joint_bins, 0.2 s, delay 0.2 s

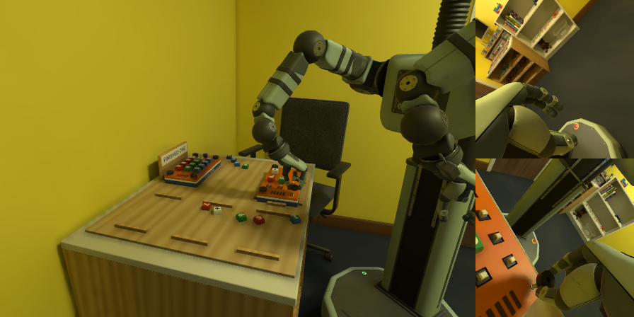R joints 114 -1 -7 84 -45 -57 -119, 427 -150 72, -1 0 -100, -84 54 1, 9, tips 13 24 104, 12 55 105, 5 38 53, -8 36 47. L joints 128 15 34 111 68 -48 129, 358 238 151, 1 0 -100, 86 -50 1, 35, tips 12 -15 104, 20 -63 105, 6 -63 105, -9 -34 56. Torso joints 711. Base. Camera 948 436 433, -45 -83 -33, -88 48 0

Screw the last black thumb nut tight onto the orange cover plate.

128 128 128 127 128 128 128 0 128 128 128 128 128 128 128 128 128 128 128 128 128 128 128 128 128 128 128 111 128 128 128 128 128 128 128 128 128 128 128 128 128 128 128 128
